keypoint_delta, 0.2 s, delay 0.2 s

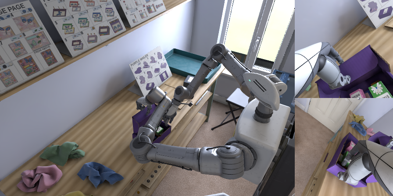R 133 1096 1106, -8 99 7, -69 0 -72, 10, tips 16 32 134, 17 70 135, 7 48 71, -11 45 64. L -28 986 1103, -1 100 0, 73 0 -68, 15, tips 15 -27 133, 17 -70 134, 7 -47 76, -11 -44 68. Base. Camera 1172, -1 62 78, 100 1 0

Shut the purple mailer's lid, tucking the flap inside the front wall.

R583457566494504469478494476t500498501i499502501m500499509r500499506 L501497501516496485506502495t499505502i499496501m500500503r500500503 B500500500
